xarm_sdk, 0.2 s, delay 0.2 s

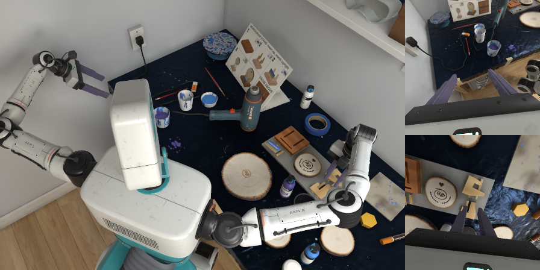R 469 -516 78, -13 6 -99, -43 -90 0, 32. L 470 478 181, 45 -48 -75, -73 -68 0, 96. Base. Camera -273 -302 1197, 54 23 -81, 39 -92 0
right.set_servo_cartesian([469.3, -516.1, 78.1, 179.9, 8.3, -25.3])
right.set_gripper_position(213)
left.set_servo_cartesian([470.3, 478.1, 181.4, -179.8, -41.1, -46.9])
left.set_gripper_position(634)
base.move(0.0, 0.0, 0.0)

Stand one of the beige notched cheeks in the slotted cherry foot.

right.set_servo_cartesian([468.5, -516.6, 65.4, 179.9, 8.2, -25.3])
left.set_servo_cartesian([470.4, 478.1, 181.3, -179.8, -41.1, -46.9])
